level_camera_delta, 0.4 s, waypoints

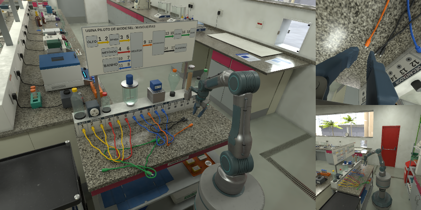R 303 832 1173, -10 98 16, -78 -18 61, 27. Base. Camera 962, 2 55 83, 100 -4 0

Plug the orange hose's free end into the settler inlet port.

R467606510499518500500
